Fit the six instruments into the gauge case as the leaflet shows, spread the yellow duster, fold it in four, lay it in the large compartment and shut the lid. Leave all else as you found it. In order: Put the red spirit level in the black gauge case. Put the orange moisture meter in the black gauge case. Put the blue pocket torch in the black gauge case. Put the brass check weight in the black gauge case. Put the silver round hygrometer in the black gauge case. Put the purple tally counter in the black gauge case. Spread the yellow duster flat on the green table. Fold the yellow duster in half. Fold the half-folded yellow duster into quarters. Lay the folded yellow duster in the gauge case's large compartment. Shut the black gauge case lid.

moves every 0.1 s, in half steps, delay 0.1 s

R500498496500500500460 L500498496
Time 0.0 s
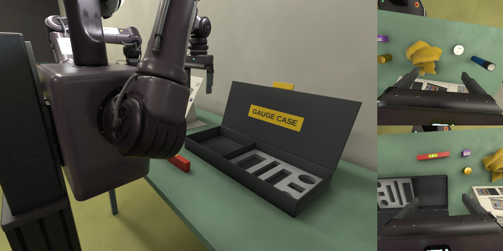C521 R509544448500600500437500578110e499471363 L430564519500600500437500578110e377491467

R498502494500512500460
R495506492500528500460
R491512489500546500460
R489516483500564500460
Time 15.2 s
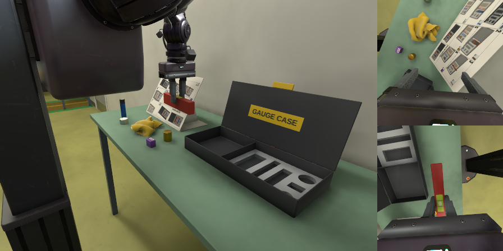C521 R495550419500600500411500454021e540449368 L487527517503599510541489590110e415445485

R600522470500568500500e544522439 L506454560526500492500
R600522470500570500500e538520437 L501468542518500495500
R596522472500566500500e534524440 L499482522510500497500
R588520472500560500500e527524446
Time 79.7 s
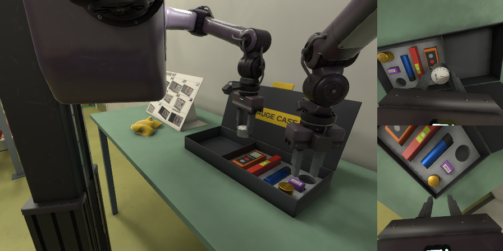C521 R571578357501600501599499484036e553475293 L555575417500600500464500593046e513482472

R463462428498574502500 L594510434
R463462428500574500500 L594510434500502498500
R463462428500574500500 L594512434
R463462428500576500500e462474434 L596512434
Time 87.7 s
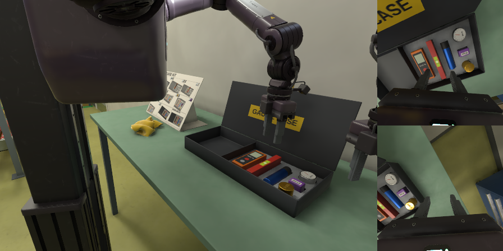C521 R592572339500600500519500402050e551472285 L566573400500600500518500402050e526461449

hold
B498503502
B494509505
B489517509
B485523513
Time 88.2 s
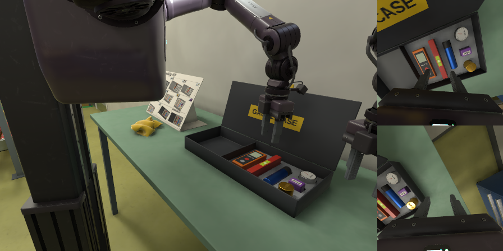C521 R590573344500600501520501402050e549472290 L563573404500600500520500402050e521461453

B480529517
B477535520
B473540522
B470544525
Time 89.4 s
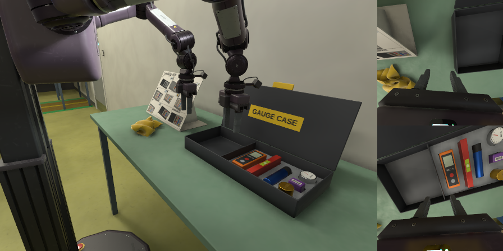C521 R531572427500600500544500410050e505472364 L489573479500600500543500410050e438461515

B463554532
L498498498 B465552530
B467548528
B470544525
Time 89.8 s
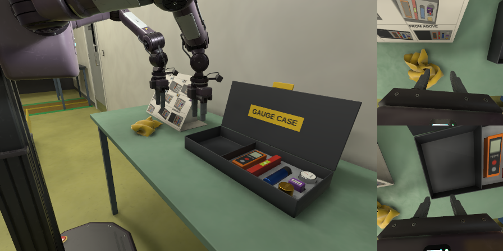C521 R504572454500600500552500414050e485472389 L458573502500600500552500414050e404461533

B473540523
B476535520
B480529517
B485523513
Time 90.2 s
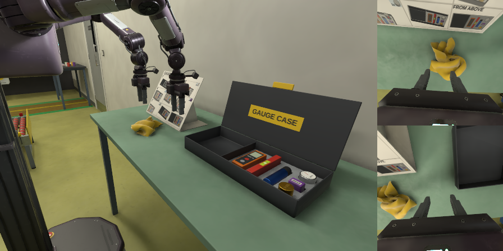C521 R484572470501600500557500418050e469472404 L436572515500600500557499418050e380461543

B489517509
B494510505
hold
hold
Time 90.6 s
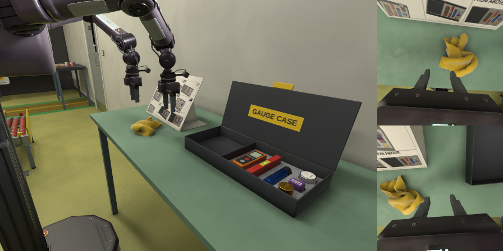C521 R478572475501600500559500419050e464472409 L429572519500600500558500419050e372461545

hold
hold
hold
hold
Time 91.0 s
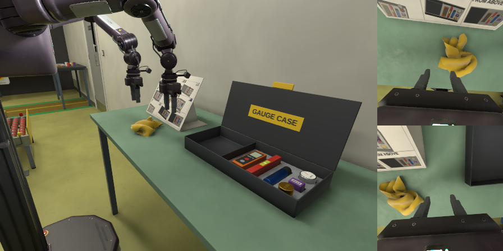C521 R479572475500600500559500419050e465472408 L430573518500600500558500419050e373461545

hold
hold
hold
hold
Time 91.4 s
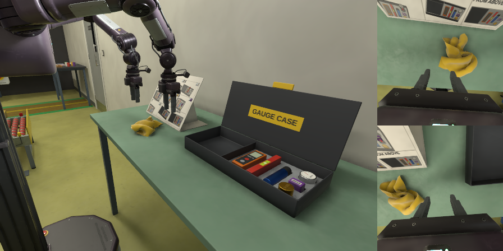C521 R479572475500600500559500419050e465472408 L429573519500600500558500419050e372461545

R490504501500512500483 L496506498500484500481
R480512505500526500500 L494514494500466500500
R472520508500536500500 L494522494500450500500
R466526508500544500500 L494526492500438500500
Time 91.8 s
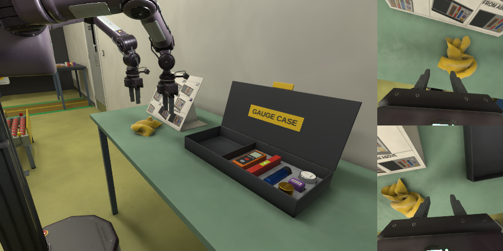C521 R476575476500600500544500410040e465474409 L429575518500600500575500434050e373465546

R463528510500550500500 L492530493500432500500
R463530510500554500500 L491530491500432500500
R463530510500554500500 L491530491500430500500e506536502
R461530511500554500500 L491528491500430500500e506534500
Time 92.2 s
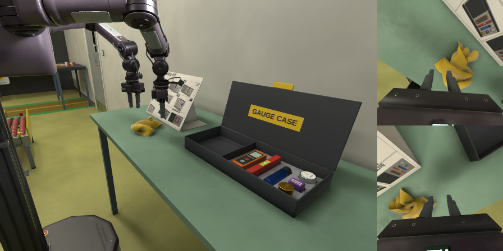C521 R468582478500600500506500400033e465481411 L428582516500600499598500481031e373473548

R461530511500556500500 L493530490502430500500e504538502
R461530511500556500500 L494530492502430500500e502538504
R463530510500556500500 L493530490500430500500e502538504
R463530512500556500500 L493530490500430498500e502538500
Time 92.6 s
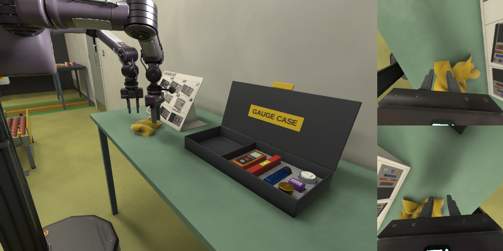C521 R460589481500600500464500407033e464488414 L427589514500600500594500534031e373481549

R461530511500556500500 L491530491500430500500
R461532513500556500500 L491528491500430500500
R461538511500556500500 L491532491500432500500
R463542510500554500500 L494534492500436500500
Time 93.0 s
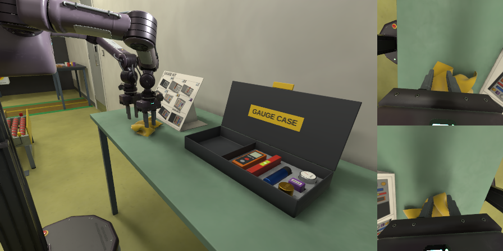C521 R452597484500600500428500430033e462496418 L425596512500600500564500577031e372490549

R476548506500534500500e487532519 L496544494500456500500
R490548501502514500500e491524513 L498552496500480500500
R498536498 L498544498500494500500
R498522498500500500467 L498526498500498498469
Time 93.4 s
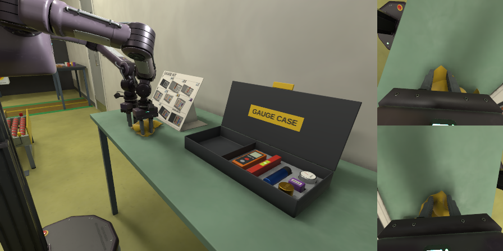C521 R449606485500600500418500443033e460502420 L425606512499600500546500589031e373498547

R498510498 L498510498
L496506500
hold
hold
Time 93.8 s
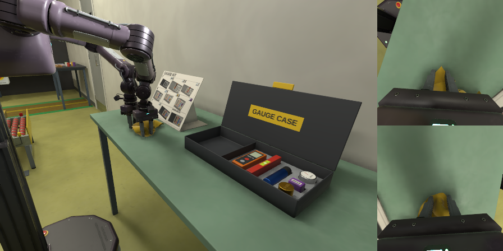C521 R449607485500600501418501443025e460502421 L425607511501600500546500589010e373498547

hold
hold
hold
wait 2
R501490486 L492488503
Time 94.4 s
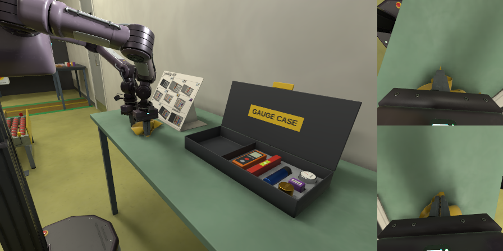C521 R449607485500600501418500443002e460502421 L425607512501600500546500589000e373499547

R507472478 L488470505e495478510
R509460477 L490458507
R505460478 L488460505
R503474488 L490476503
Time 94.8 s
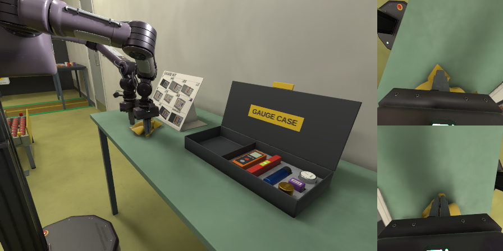C521 R451601481500600500418500443002e463499415 L423601513500600500546500589000e370494550

hold
hold
hold
hold
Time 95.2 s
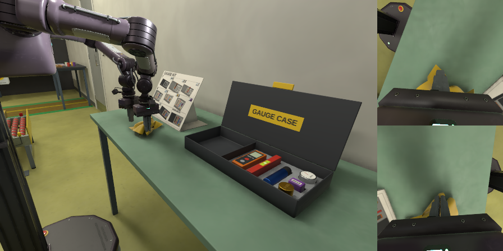C521 R451599480500600500418500443002e463498415 L423599513500600500546500589000e370493550

hold
L496498494500488500539
R498498498 L495498492500474500500
L493500488500460500500
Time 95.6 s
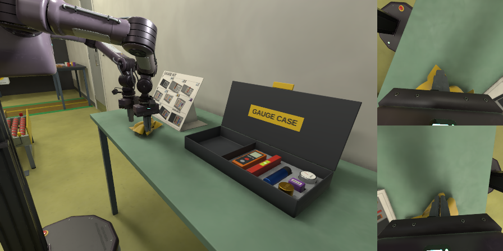C521 R451599480500600500418500443002e463498415 L423599513500600500540500592000e370494550

L493500486500450500500
L493498484500444500500
L493498484500442500500e502510496
L491498485500442500500e500514496
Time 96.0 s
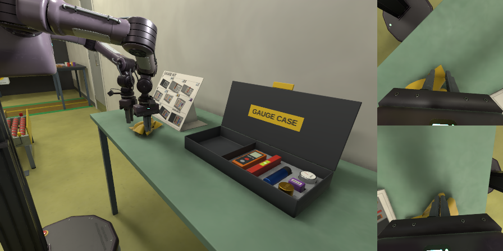C521 R451599480500600500418500443002e463498414 L422599510500600500502500600039e369498550

L493498484500442500500e498518496
L491500485500442500500e500516496
L493500484500446500500e500516496
L495510488500456500500
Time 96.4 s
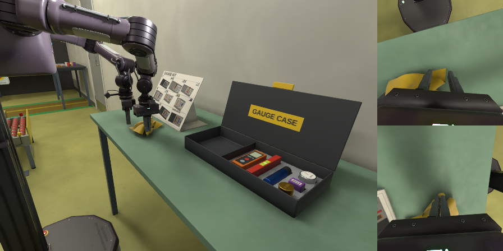C521 R451599480500600500418500443002e463498415 L420599507500600500460500591039e368501550

L497520492500468500500
L500528498500484500500
L504528504500494500500
L511520509
